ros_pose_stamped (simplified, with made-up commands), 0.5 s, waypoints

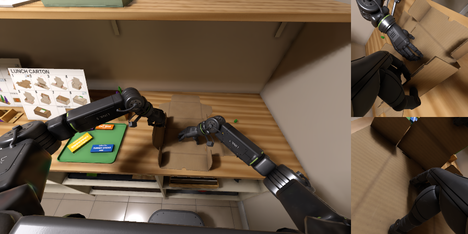R 479 -49 13, 1 2 -100, 18 98 2, 81, tips 13 -9 103, 18 89 104, 3 91 105, -10 90 102, -24 88 86. L 490 111 130, 17 18 -97, -8 98 17, 4, tips 14 -21 92, 17 -38 90, 5 -38 53, -8 -36 50, -18 -35 42. Base. Head 3 50. Camera 128 4 632, 64 3 -77, 5 -100 0
right_pose: {position: {x: 0.4790, y: -0.0491, z: 0.0129}, orientation: {x: 0.092, y: 0.996, z: 0.011, w: 0.003}}
right_gripper: {position: 0.0806}
right_thumb: {thumb_x: 0.0130, thumb_y: -0.0094, thumb_z: 0.1031}
right_index: {index_x: 0.0177, index_y: 0.0888, index_z: 0.1043}
right_middle: {middle_x: 0.0030, middle_y: 0.0913, middle_z: 0.1049}
right_ring: {ring_x: -0.0105, ring_y: 0.0897, ring_z: 0.1024}
right_little: {little_x: -0.0240, little_y: 0.0881, little_z: 0.0856}
left_pose: {position: {x: 0.4899, y: 0.1111, z: 0.1296}, orientation: {x: -0.033, y: 0.991, z: 0.088, w: 0.091}}
left_gripper: {position: 0.0042}
left_thumb: {thumb_x: 0.0138, thumb_y: -0.0208, thumb_z: 0.0924}
left_index: {index_x: 0.0172, index_y: -0.0376, index_z: 0.0896}
left_middle: {middle_x: 0.0052, middle_y: -0.0376, middle_z: 0.0526}
left_ring: {ring_x: -0.0083, ring_y: -0.0359, ring_z: 0.0497}
left_little: {little_x: -0.0182, little_y: -0.0349, little_z: 0.0424}
base: {forward: 0.0000, left: 0.0000, turn_left: 0.000}
head: {pan: 0.053, tilt: 0.872}

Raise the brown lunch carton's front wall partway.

right_pose: {position: {x: 0.4777, y: -0.0491, z: 0.0056}, orientation: {x: 0.091, y: 0.996, z: -0.002, w: -0.003}}
right_gripper: {position: 0.0704}
right_thumb: {thumb_x: 0.0132, thumb_y: -0.0055, thumb_z: 0.1043}
right_index: {index_x: 0.0178, index_y: 0.0893, index_z: 0.1041}
right_middle: {middle_x: 0.0030, middle_y: 0.0873, middle_z: 0.1069}
right_ring: {ring_x: -0.0105, ring_y: 0.0899, ring_z: 0.1023}
right_little: {little_x: -0.0239, little_y: 0.0884, little_z: 0.0857}
left_pose: {position: {x: 0.4896, y: 0.1625, z: 0.1588}, orientation: {x: -0.048, y: 0.991, z: -0.096, w: 0.080}}
left_gripper: {position: 0.0349}
left_thumb: {thumb_x: 0.0130, thumb_y: -0.0052, thumb_z: 0.0944}
left_index: {index_x: 0.0131, index_y: -0.0679, index_z: 0.0914}
left_middle: {middle_x: 0.0052, middle_y: -0.0366, middle_z: 0.0608}
left_ring: {ring_x: -0.0082, ring_y: -0.0345, ring_z: 0.0544}
left_little: {little_x: -0.0173, little_y: -0.0333, little_z: 0.0491}
